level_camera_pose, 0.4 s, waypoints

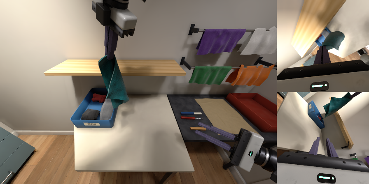R 283 393 232, -72 18 66, 25 -83 50, 29. L -115 108 379, -35 87 35, 68 49 -55, 3. Base. Head 0 38. Camera 576, 0 61 79, 100 0 0
R571598308428518566525417550029 L471527345465587535568549445003 B500500500 E500500

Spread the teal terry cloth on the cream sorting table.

R571598308428520566524417551029 L473529345465591524581542460001
